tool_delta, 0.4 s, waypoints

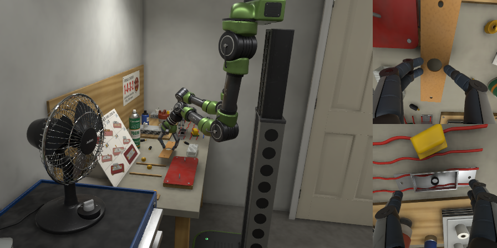R 0 624 1997, 0 100 0, -12 0 -99, 126, tips 0 -75 146, 12 74 147, -12 74 146. L -76 634 1584, 0 100 0, -99 -1 17, 39, tips 0 26 145, 12 -30 146, -12 -30 146. Base. Camera 700, 1 30 95, 100 -4 0

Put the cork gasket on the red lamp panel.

R500500500t500501500i500500500m500500501 L641411478501500496486t500490497i500508499m500509498 B500500500
